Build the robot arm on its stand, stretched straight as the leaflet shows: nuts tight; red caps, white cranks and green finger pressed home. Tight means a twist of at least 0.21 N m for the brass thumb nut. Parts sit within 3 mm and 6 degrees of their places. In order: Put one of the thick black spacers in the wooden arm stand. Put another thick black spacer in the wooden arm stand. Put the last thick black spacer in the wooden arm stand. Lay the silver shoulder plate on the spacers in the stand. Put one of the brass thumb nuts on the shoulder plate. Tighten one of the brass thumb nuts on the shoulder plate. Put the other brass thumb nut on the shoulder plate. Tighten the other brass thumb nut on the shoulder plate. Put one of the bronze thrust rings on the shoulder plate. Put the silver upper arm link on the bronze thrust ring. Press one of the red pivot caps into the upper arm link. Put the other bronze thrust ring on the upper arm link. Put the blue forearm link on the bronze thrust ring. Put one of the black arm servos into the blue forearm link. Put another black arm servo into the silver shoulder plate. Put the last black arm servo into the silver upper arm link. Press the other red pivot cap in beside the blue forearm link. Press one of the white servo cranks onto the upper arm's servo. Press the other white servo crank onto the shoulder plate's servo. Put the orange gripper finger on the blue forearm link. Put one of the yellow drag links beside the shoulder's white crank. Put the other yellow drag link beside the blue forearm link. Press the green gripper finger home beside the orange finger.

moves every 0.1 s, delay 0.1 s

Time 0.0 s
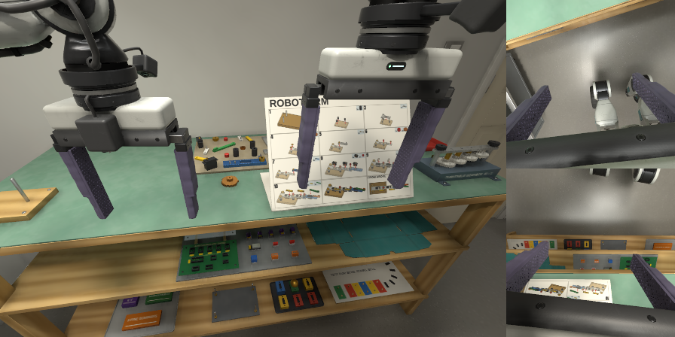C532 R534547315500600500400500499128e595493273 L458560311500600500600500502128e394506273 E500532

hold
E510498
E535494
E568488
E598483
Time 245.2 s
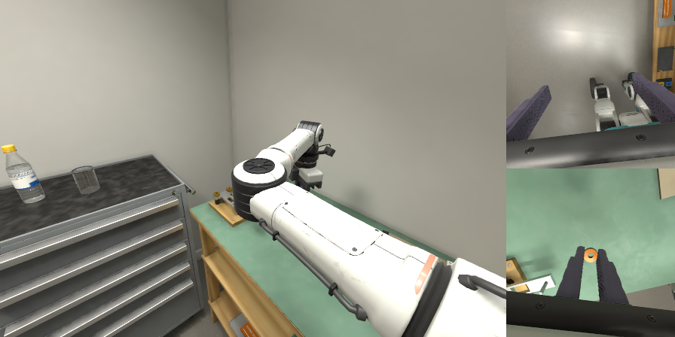C525 R531606392499600501530501405019e501544323 L414564264500600500576500565128e390509194 E460525

R450497523501480501500
R457501520501483501500
R467507515501487501500
R478512511501491501500
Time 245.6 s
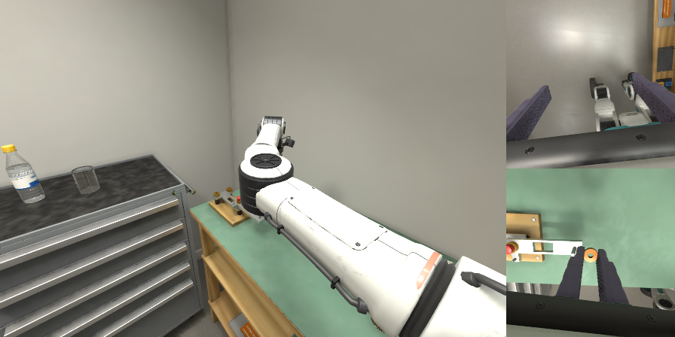C525 R509605402499600501558501419019e505542326 L414564264500600500576500565128e390509194 E460525

R489513506501496501500
R497511502
hold
R501502500
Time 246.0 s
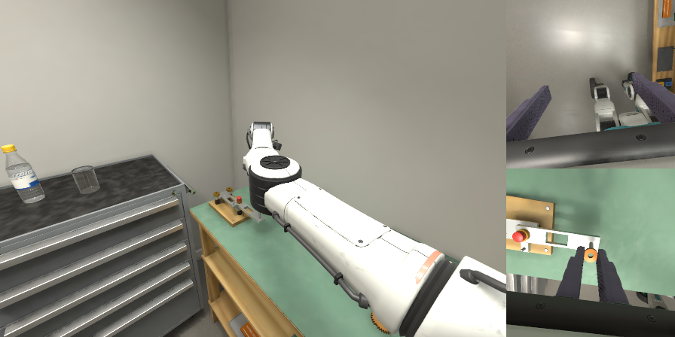C525 R503610404499600501565502424019e507545328 L414564264500600500576500565128e390509194 E460525

hold
hold
R501502501
R501505501
R501506501
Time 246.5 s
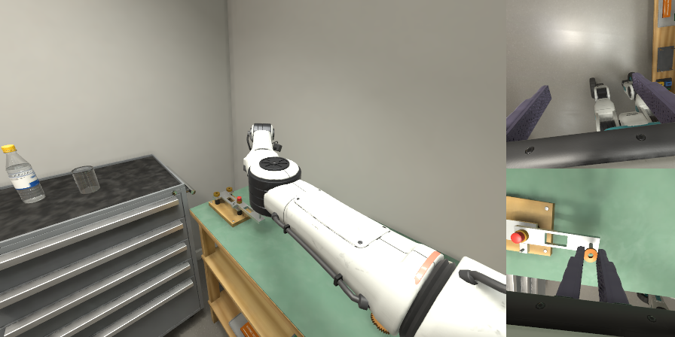C525 R503611404499600502564502424019e508545328 L414564264500600500576500565128e390509194 E460525

R500505500
R500505500
R500505500
R500503500
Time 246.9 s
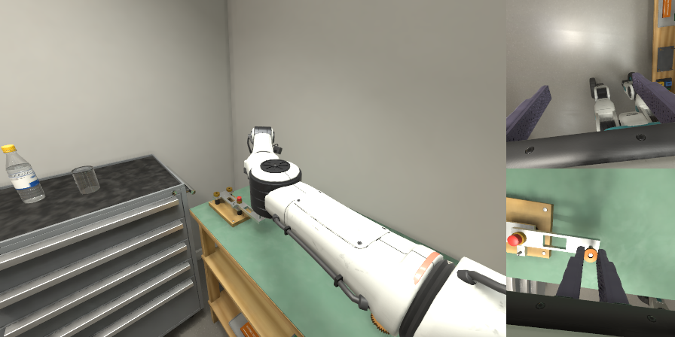C525 R503614405498600502564502424019e508546328 L414564264500600500576500565128e390509194 E460525

hold
hold
R500506500
R500511500
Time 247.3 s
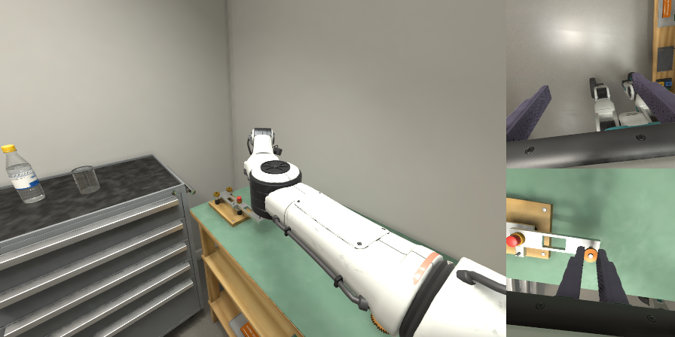C525 R503614405498600502564502424019e508547328 L414564264500600500576500565128e390509194 E460525

R500514500
R499514500
R500511500
R500507500
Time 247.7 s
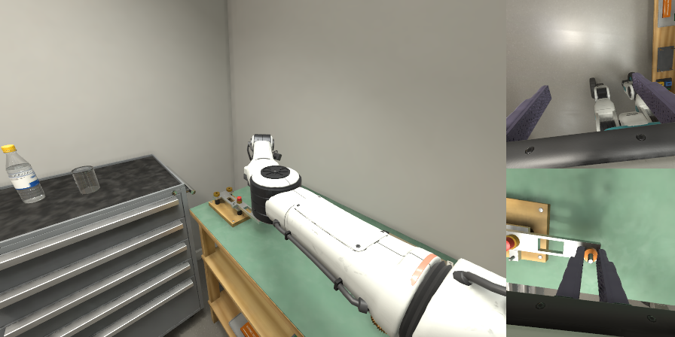C525 R503620405498600501564502424019e508550329 L414564264500600500576500565128e390509194 E460525

hold
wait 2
R500501500500500500510
hold
hold
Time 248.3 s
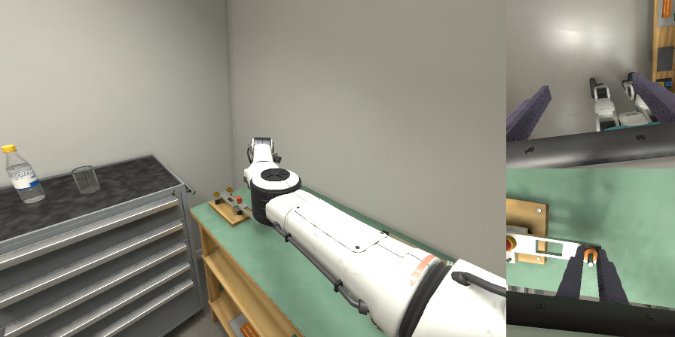C525 R503622405498600502564502424019e508550328 L414564265500600500576500565128e390509195 E460525

hold
R500499500
R500492500
R501483500
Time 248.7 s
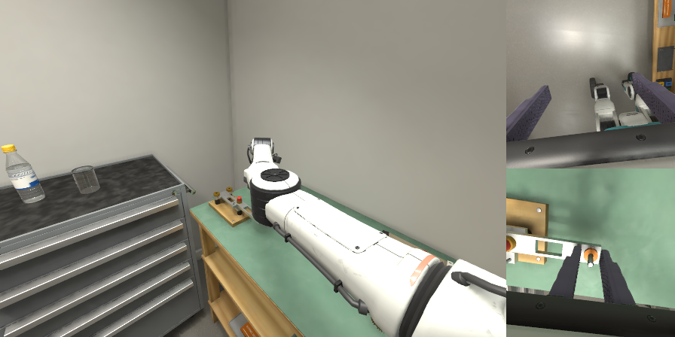C525 R503622404498600502564502424029e508550328 L414564264500600500576500565128e390509194 E460525

R505472496500502500500
R512465491500505500500
R525474482500511500500
R537489472499516500500
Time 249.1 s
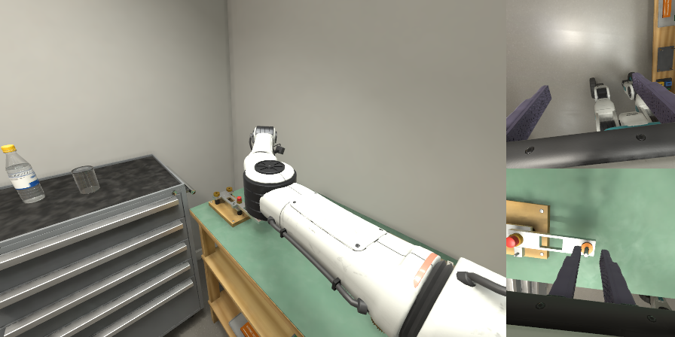C525 R506611403498600502562503421029e505545326 L414564264500600500576500565128e390509194 E460525

R545501466498519500500
R549507464498521500516
R552510462499522499500
R552510462499523499500
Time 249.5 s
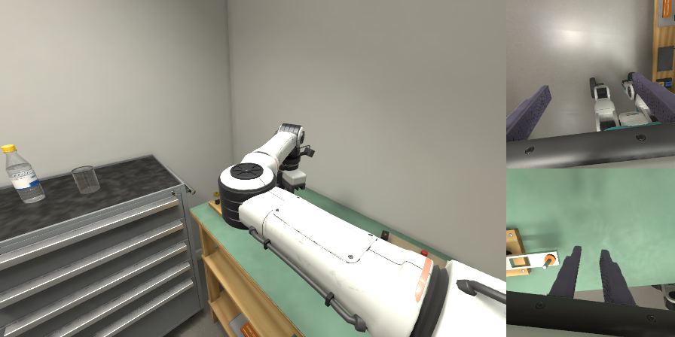C525 R524609390498600502538503407029e496545319 L414564264500600500576500565128e390509195 E460525

R552510462498523499500
R552510462498522499500
R553511461498522499500
R553511461498523499500
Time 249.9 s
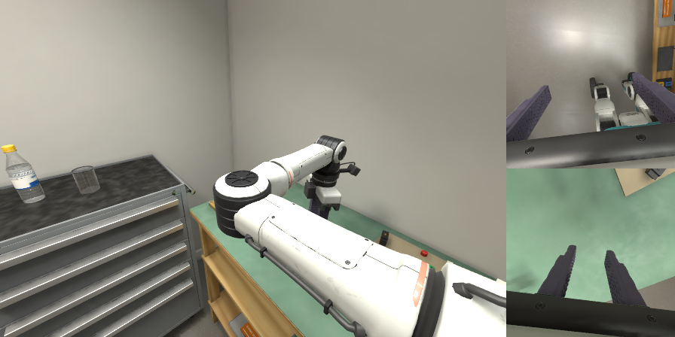C525 R547613373498600502505502400045e495547318 L414564264500600500576500565128e390509194 E460525

R552510462499523500500e518511514
R552509463499522500500e522510516
R552509462499522499500
R551509462499522499500
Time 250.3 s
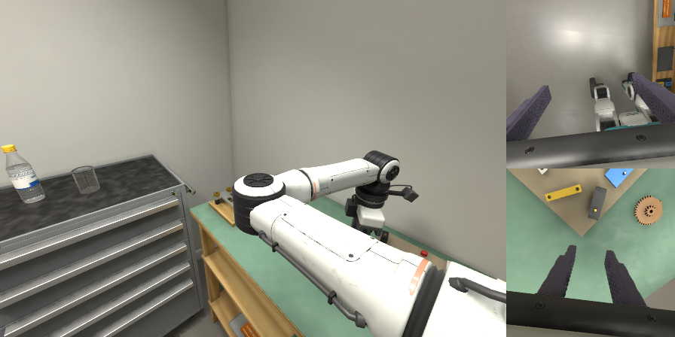C525 R570617357499600501471501404045e503551324 L414564264500600500576500565128e390509194 E460525

R551510463499522499500
R551510463499522499500
R547510466499521499500
R541511469499518500500
